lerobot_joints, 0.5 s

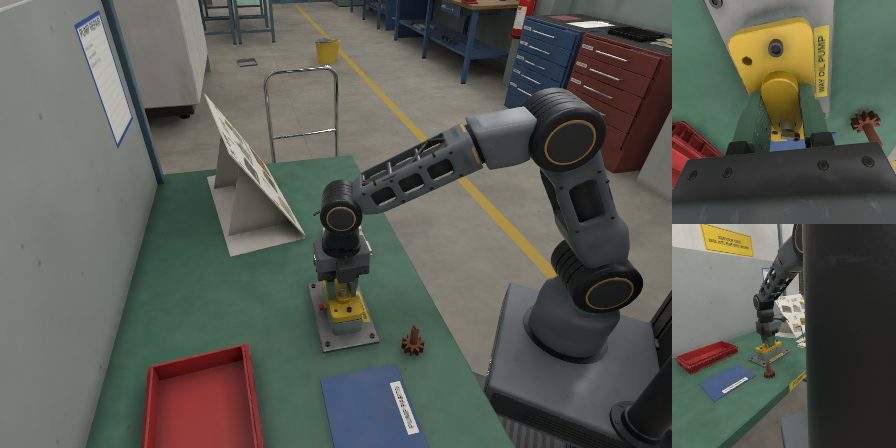R joints -24 23 98 0 60 76, 482 192 74, 1 0 -100, -78 -62 0, 30. Torso joints 381. Base. Camera 241 696 633, 36 -72 -59, -90 -44 -1
{"j1.pos": -24.5, "j2.pos": 22.6, "j3.pos": 97.6, "j4.pos": -0.1, "j5.pos": 59.6, "j6.pos": 76.1, "grip.pos": 32, "t1.pos": 380.6, "forward.pos": 0.0, "left.pos": 0.0, "turn_left.pos": 0.0}

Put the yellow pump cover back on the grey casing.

{"j1.pos": -24.5, "j2.pos": 22.8, "j3.pos": 97.8, "j4.pos": -0.2, "j5.pos": 59.1, "j6.pos": 76.1, "grip.pos": 49, "t1.pos": 380.6, "forward.pos": 0.0, "left.pos": 0.0, "turn_left.pos": 0.0}
